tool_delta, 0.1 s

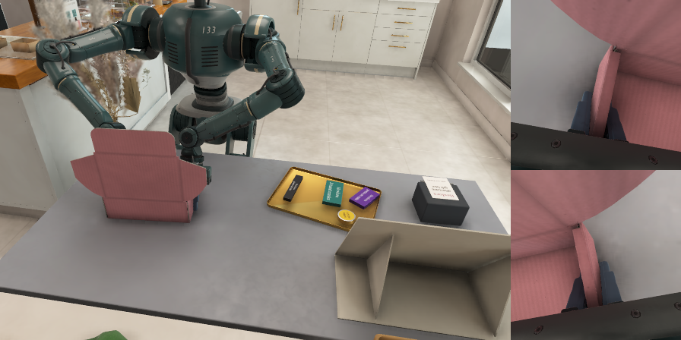R -405 697 841, -3 91 -42, -100 -1 5, 14. L -171 699 834, -2 92 -39, -100 0 5, 14. Base. Camera 720, 2 56 83, 100 -3 0

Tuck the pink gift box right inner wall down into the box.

R493502515500499500511 L498499507501502500500 B500500500
